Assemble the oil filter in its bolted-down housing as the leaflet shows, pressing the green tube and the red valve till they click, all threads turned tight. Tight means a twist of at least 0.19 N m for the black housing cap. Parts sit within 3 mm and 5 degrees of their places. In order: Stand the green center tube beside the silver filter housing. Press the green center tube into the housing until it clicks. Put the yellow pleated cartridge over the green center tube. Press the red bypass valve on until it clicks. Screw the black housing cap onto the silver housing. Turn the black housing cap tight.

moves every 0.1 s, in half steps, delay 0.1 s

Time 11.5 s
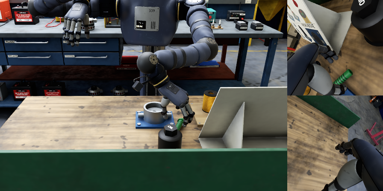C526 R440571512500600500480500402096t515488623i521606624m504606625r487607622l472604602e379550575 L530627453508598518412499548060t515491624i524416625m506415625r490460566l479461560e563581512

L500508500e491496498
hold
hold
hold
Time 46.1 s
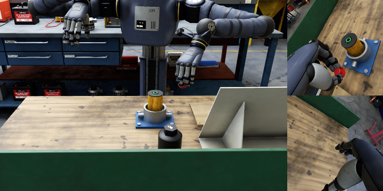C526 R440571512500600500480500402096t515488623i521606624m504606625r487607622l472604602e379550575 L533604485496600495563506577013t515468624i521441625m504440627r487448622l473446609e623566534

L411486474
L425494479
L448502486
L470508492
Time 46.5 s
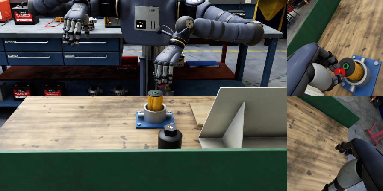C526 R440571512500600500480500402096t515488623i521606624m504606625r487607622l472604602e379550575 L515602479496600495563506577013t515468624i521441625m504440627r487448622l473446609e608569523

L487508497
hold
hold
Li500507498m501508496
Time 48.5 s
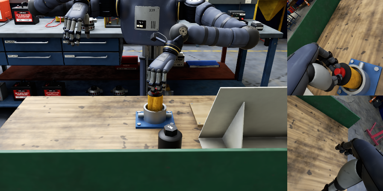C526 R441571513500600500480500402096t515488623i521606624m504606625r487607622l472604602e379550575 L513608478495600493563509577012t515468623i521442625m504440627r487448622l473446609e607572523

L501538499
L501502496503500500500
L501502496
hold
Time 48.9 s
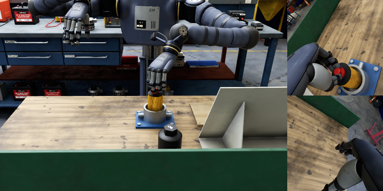C526 R440572512500600500480500402096t515488623i521606624m504606625r487607622l472604602e379550575 L512608478495600494563508577012t514469623i520442625m503441626r487448622l473446609e607572523

hold
hold
hold
L501500501501500499500t501489497i500506498m501505498
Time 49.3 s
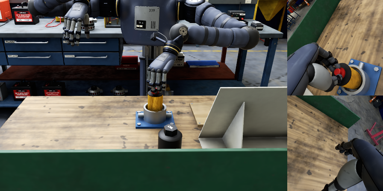C526 R440571512500600500480500402096t515488623i521606624m504606625r487607622l472604602e379550575 L512608478495600494563508577012t514468623i520442625m503441626r487448622l473446609e607572523

L501498501t500498500i500501500m500501500
Lt500502500i500499500m500499500r500499500l500499500
L500496500t500503500i500498500m500497500r500497500l500497500
L501482499t500504500i500497500m500496500r500495500l500495500
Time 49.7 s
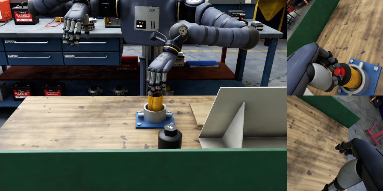C526 R440571512500600500480500402096t515488623i521606624m504606625r487607622l472604602e379550575 L513608478496600495563507577016t514470624i521440625m503439627r487447622l473445609e607571523

L502466491t500506500i500493500m500492500r500491500l500492500
L504460474500498500500t500513501i500485500m500485499r500483500l500480500
L506464454501494499500t501520501i500479500m501480499r500472500l501478501
L510478429503492497500t501524500i500475500m501476499r501476500l500472498
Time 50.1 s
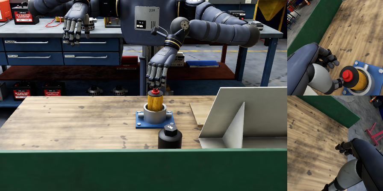C526 R440571512500600500480500402096t515488623i521606624m504606625r487607622l472604602e379550575 L514601472496600495562507579045t515484625i521424626m503423626r487427622l473425610e606568521

L511492409504490498500t501525500i500474500m501476500r500474500l500478496
L512504399503490500500t500518499i500481499m500481499r500482499l500486495
L515512396501488499500r500486499l500490495e460492478
L515518396501488499500r500493499
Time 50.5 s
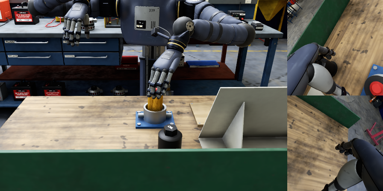C526 R440571512500600500480500402096t515488623i521606624m504606625r487607622l472604602e379550575 L516601452497600498556503583096t515509624i521399626m504398625r487400622l473404606e598567516

L516522397501490499500m500499500
L514526400501490499500
L514526403500488497500l499496498
L510526416500490497500
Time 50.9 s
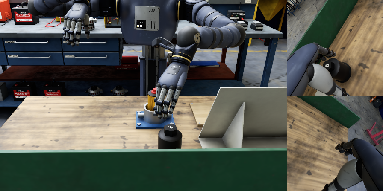C526 R440571512500600500480500402096t515488623i521606624m504606625r487607622l472604602e379550575 L519606430499600500549501587096t515510624i521401626m504397625r487396621l473401605e585566511

L508522430500492497500
L507516450
L504510469
L502504486
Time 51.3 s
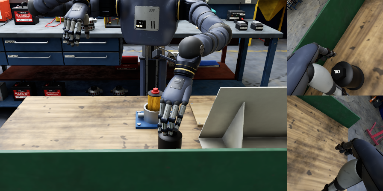C526 R440571512500600500480500402096t515488623i521606624m504606625r487607622l472604602e379550575 L521609420500600501546499589096t515510624i521401626m504397625r487396621l473399604e575566509

hold
hold
hold
L501522499t500494501i500499499m500505500r500505500l500504502
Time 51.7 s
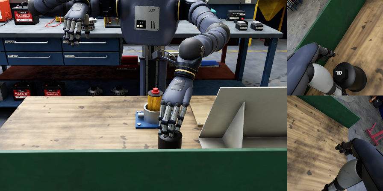C526 R440571512500600500480500402096t515488623i521606624m504606625r487607622l472604602e379550575 L521610419500600500546500589096t515510624i521401626m504397625r487396621l473399604e573565509

L503544500t500486501i500507499m500512500r500512500l500510505
L501554501m500512500r500513500l500511504
L500550500t500490499i500506498m500512500r500512500l500511503
L500536500t500491499i500509499m500512500r500512500l500507501
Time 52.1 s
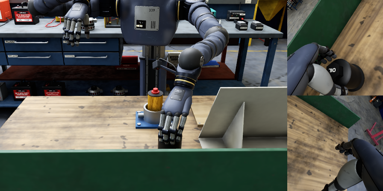C526 R440571512500600500480500402096t515488623i521606624m504606625r487607622l472604602e379550575 L521618418500600500546500589073t515497625i521408626m504409625r487409621l473410609e572569509

L500522500t500501500i500512500m500511500r500506500l500506500
Lt500494500i500502500m500501500l500500499
L501508501t501477499i500505501m500502500l500498500
Lt502462495i500510500m500504499
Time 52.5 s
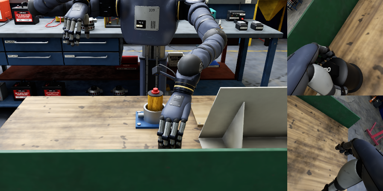C526 R440571512500600500480500402096t515488623i521606624m504606625r487607622l472604602e379550575 L521622418500600500546500589067t515496624i521414625m504414625r487417621l473416609e571571510

L501502501t502463494i500515500m501509499
L500488503500498500500i499520498m501514498r500501500l500502500
L499472507500494500500i499521498m501515498r500503500e521484500
L498454517500484500500r500505500e533474499
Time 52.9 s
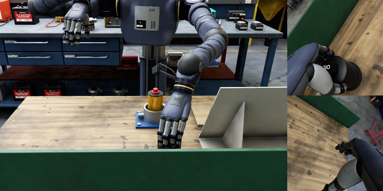C526 R440572512500600500480500402096t515488623i521606624m504606625r487607622l472604602e379550575 L521621419500600500545500589064t516490625i521412626m504411625r487417621l473416609e572571510

L496448531500472500500t502466493r500505500e537476501
L495450539500464500500
L495454539501462501500
L494460537501460501500
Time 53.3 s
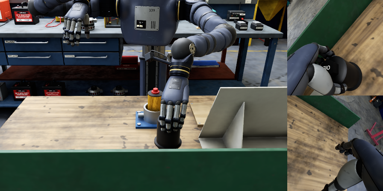C526 R440571512500600500480500402096t515488623i521606624m504606625r487607622l472604602e379550575 L520609426500600500522501598064t516491625i521413625m504412625r487419622l472416609e580566510

L492460539501460499500
L493460542501462499500
L493460542500462500500
L494462543500462500500
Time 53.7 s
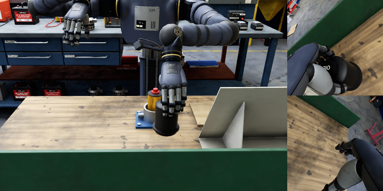C526 R440571512500600500480500402096t515488623i521606624m504606625r487607622l472604602e379550575 L519601435500600499493501600064t516491625i521413625m504412625r487419622l472416609e581563510

L493464544503462500500t500465493r501503500
L493466544503462500500
L490464545501462499500
L490464545501462499500e476480494
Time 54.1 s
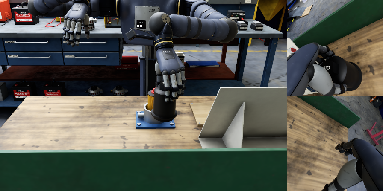C526 R440571512500600500480500402096t515488623i521606624m504606625r487607622l472604602e379550575 L518595443500600499468500595064t516491625i521413625m504412625r488419622l472416609e579561509

L492466546503460500500e473482495
L492468549503460500500e473478495
L492470549501462499500e477468496
L490472547501462499500e477458496
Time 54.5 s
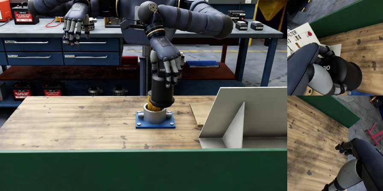C526 R440572512500600500480500402096t515488623i521606624m504606625r487607622l472604602e379550575 L516588453500600500442500582064t516491625i521413625m504412625r488419622l472416609e574557508

Re499498501 L490472547503462500500e477436499
L490474550503462500500e480414504
L492474552503462500500e481408510
L492476554503460500500e475414513
